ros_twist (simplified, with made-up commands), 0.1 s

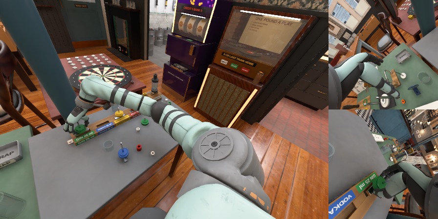R 577 -140 61, 16 2 -99, -6 100 1, 35, tips 12 16 104, 19 62 105, 3 63 105. L 516 206 284, 0 0 -100, -100 0 0, 81, tips 13 10 103, 18 -89 104, 3 -90 105. Base. Head -52 37. Camera 120 -68 514, 40 -63 -67, -78 -61 11

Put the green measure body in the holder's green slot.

right_twist: {linear: {x: -0.015, y: -0.010, z: -0.017}, angular: {x: 0.00, y: 0.00, z: 0.00}}
right_gripper: {position: 0.020}
right_thumb: {thumb_x: 0.000, thumb_y: 0.000, thumb_z: 0.000}
right_index: {index_x: 0.000, index_y: 0.000, index_z: 0.000}
right_middle: {middle_x: 0.000, middle_y: 0.000, middle_z: 0.000}
left_twist: {linear: {x: 0.000, y: 0.000, z: 0.000}, angular: {x: 0.00, y: 0.00, z: 0.00}}
left_gripper: {position: 0.081}
left_thumb: {thumb_x: 0.000, thumb_y: 0.000, thumb_z: 0.000}
left_index: {index_x: 0.000, index_y: 0.000, index_z: 0.000}
left_middle: {middle_x: 0.000, middle_y: 0.000, middle_z: 0.000}
cmd_vel: {linear: {x: 0.000, y: 0.000}, angular: {z: 0.00}}
head: {pan: 0.00, tilt: 0.00}
